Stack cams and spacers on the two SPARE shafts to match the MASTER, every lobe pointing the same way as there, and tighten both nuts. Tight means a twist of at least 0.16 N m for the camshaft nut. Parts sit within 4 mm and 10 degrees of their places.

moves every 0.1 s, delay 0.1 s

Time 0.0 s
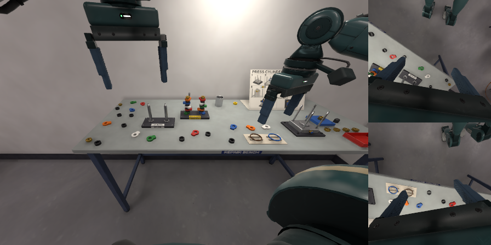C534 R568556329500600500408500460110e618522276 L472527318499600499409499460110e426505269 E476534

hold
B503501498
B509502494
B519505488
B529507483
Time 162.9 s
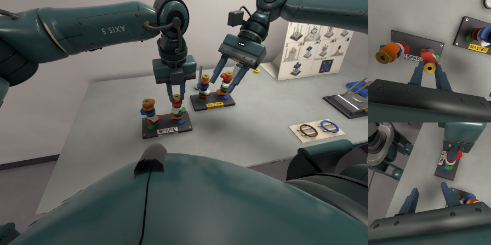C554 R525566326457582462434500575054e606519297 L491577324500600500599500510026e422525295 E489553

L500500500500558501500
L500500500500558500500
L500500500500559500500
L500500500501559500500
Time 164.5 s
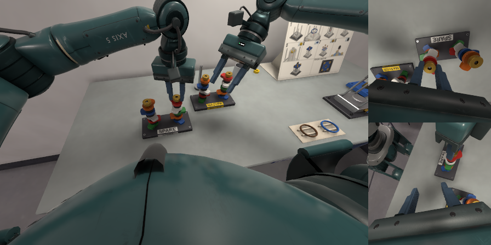C554 R525566326457582462434500575054e606519297 L491577325500600500404500527026e422533296 E489553

L500500499500555501500
L499500499500537500500
L499500499500517500514
L499500499500506501510
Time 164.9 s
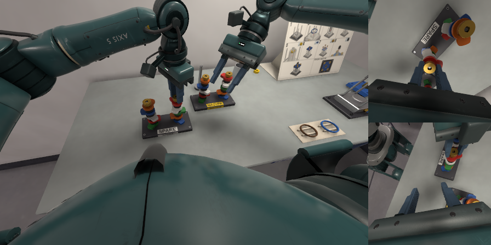C554 R525566326457582462434500575054e606519297 L491577325501600500440500580027e422534296 E489553

hold
L501500500500500500500
L501500500500496500500
L500500500500475500500
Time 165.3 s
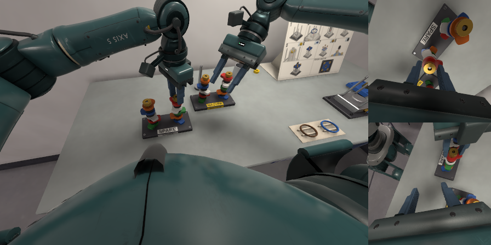C554 R525566326457582462434500575054e606519297 L491577324500600500442500582036e422534296 E489553

L500500500500453500500
L500500500500443499500
L500500500500441499500
L500500500500441500500
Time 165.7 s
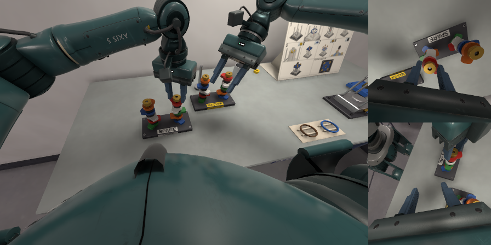C554 R525566326457582462434500575054e606519297 L491577324500600500404500527036e422533296 E489553

L500500500500441500500
L500500501500441499500
L500500501500440499500
L500500500499440499500
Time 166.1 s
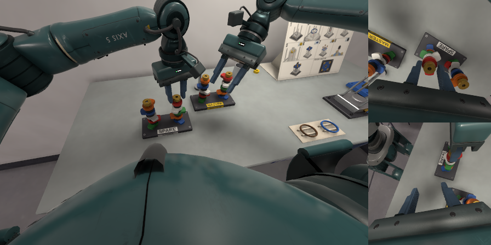C554 R525566326457582462434500575054e606519297 L491577325500600500418500443036e422532296 E489553

L500500500499441499500
L499500500500441500500
L500500500500441500500
L501500500500441499500e500492499
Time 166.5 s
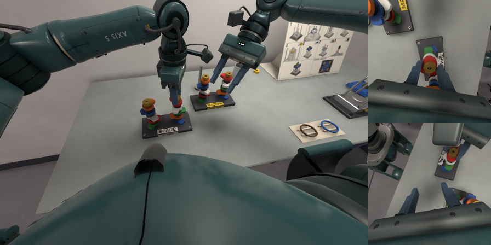C554 R525566326457582462434500575054e606519297 L491577325500600500493500400036e422531296 E489553

L500500500500440499500
L499499500499441500500
L500500500499441500500
L500500500500441500500
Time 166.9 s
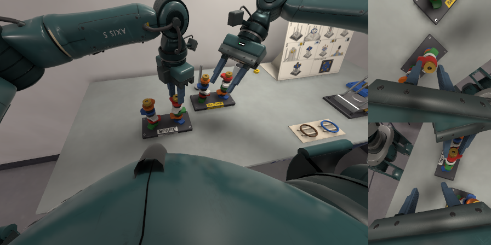C554 R525566326457582462434500575054e606519297 L491577324500600500572500431036e422528296 E489553

L500500500500440500500
L500500500500440499500
L500500500500441499500
L500500500500441500500
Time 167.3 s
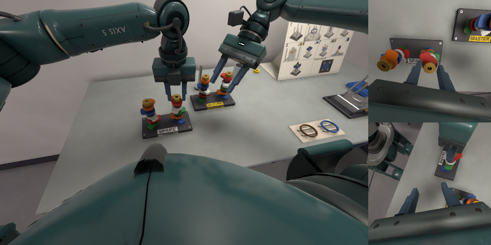C554 R525566326457582462434500575054e606518297 L491577324500600500599500513036e422526295 E489553

L500500500499440500500
L500500500499441499500
L500500500500441499500
L500499500500441500500
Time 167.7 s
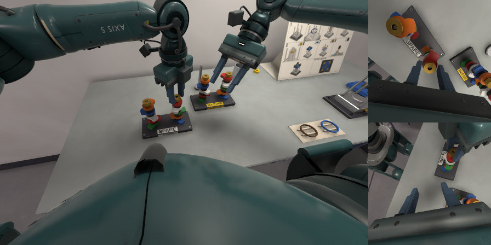C554 R525566326457582462434500575054e606518297 L491577324500600500553500585036e422524295 E489553

L500500500499445500463
L501500500499465500500
hold
L500500500500498500500
